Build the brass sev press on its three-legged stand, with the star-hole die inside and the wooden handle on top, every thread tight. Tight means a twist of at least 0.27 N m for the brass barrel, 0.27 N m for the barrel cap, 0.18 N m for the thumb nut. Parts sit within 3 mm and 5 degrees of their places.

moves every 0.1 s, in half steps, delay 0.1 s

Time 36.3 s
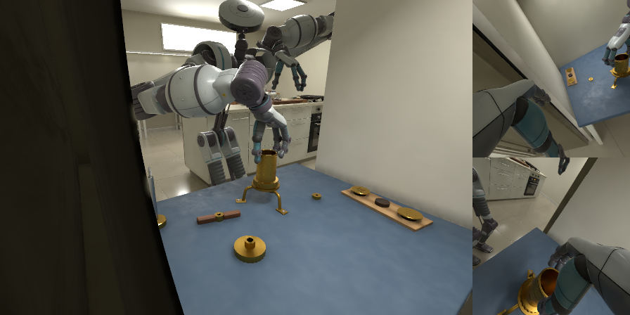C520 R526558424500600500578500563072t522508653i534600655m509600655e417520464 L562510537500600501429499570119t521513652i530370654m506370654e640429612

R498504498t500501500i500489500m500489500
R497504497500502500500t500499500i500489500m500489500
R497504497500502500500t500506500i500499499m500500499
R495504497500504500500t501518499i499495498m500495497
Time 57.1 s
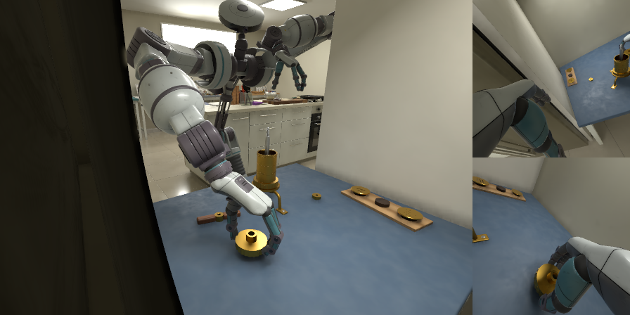C520 R508585363500600500588500453067t522515653i533603655m509602654e426478455 L562510537500600501429499570119t521513652i530370654m506370654e640429613

R513400546502478500500e464452517
R514398550502476500500
R514396548502476500500
R512398550502476500500
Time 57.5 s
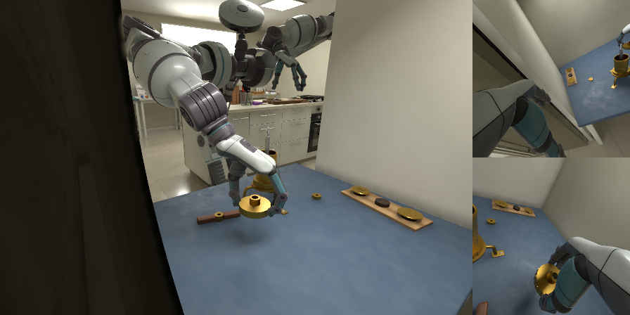C520 R510565372500600499594499467067t522515653i533603655m509602654e417469460 L562510537500600501429499570119t521513652i530370654m506370654e640429613

R514398550502476500500
R514398550502474500500
R516398550502474500500
R517402555502472500500
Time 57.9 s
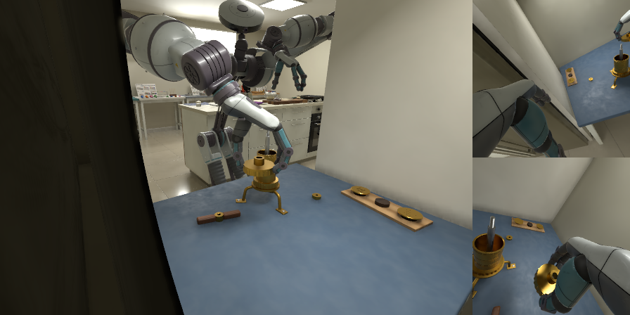C520 R513543383500600499599499484067t522515653i533603655m509602654e411465463 L562510537500600501429499570119t521513652i530370654m506370654e640429613

R519408563502468500500
R522426578502460500500
R525448593502454500500
R529472602502450500500
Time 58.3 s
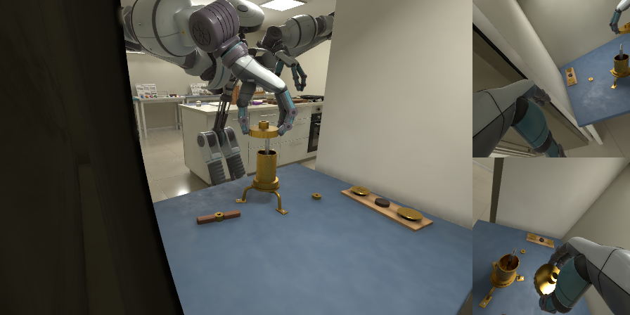C520 R517526397500600499600500510067t522515653i533603655m509602654e408462465 L562510537500600501429499570119t521513652i530370654m506370654e640429613

R531488603504448501500
R527498594504454501500
R523500576502462500500
R514510548502476500500
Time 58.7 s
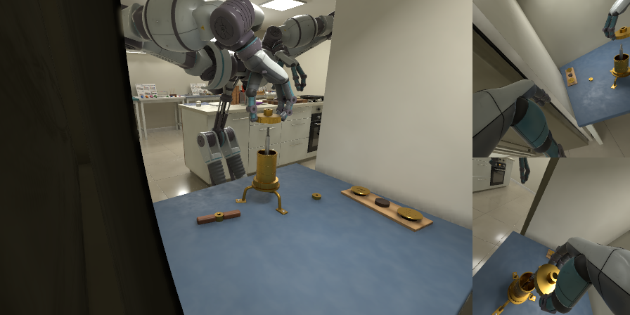C520 R523524418500600499590500543067t522515653i533603655m509602654e409461465 L562510537500600501429499570119t521513652i530370654m506370654e640429612

R505518524504488501500
R500516508
R500506500
hold
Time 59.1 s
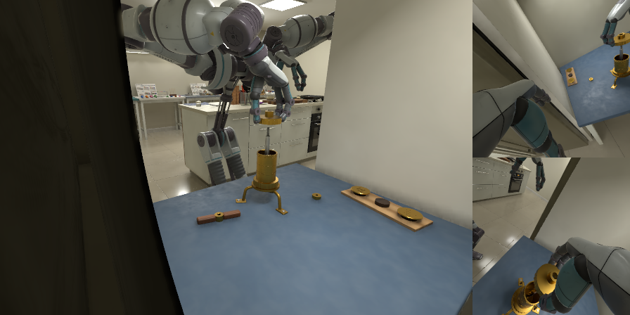C520 R525527422500600500587500550067t522515653i533603655m509602654e410461464 L562510537500600501429499570119t521513652i530370654m506370654e640429612

hold
hold
hold
R500512500
R500526500
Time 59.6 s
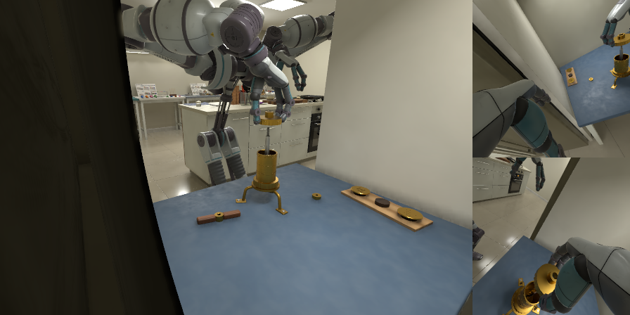C520 R525527422500600500587500550067t522515653i533603655m509602654e410461464 L562510538500600501429499570119t521513652i530370654m506370654e640429613

R500532500t500526496
R500528500
R500528500
R500528500
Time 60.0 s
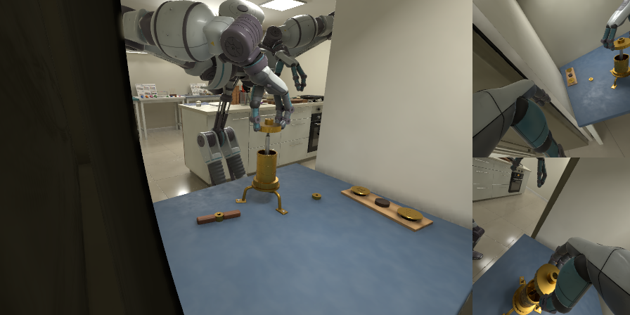C520 R525534422500600501587500550067t521515653i533603655m509602655e411463463 L562510537500600501429499570119t521513652i530370654m506370654e640429612

R500528500
R500530500
R500534500
R500534502
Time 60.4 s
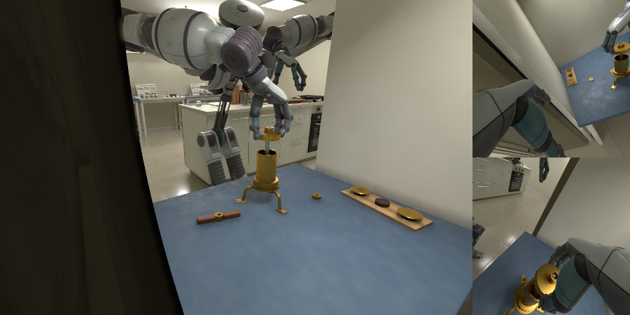C520 R525541422500600500587500550067t521515653i533603655m509602655e412464463 L562510537500600501429499570119t521513652i530370654m506370654e640429612

R500532502
R500532500
R500528500
R500524500
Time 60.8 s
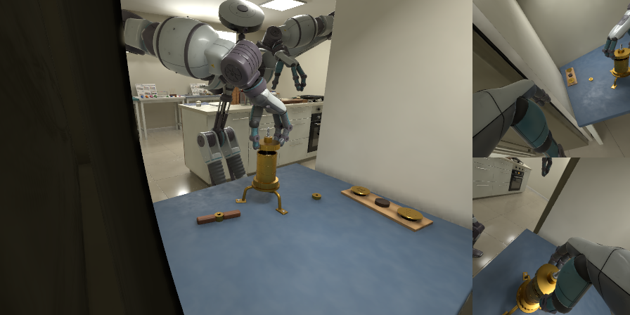C520 R525548422500600500587500550067t521515653i534603655m509602655e413466462 L562510537500600501429499570119t521513652i530370654m506370654e640429612

R500522500
R500518500
R500510500
R500504500498500500500
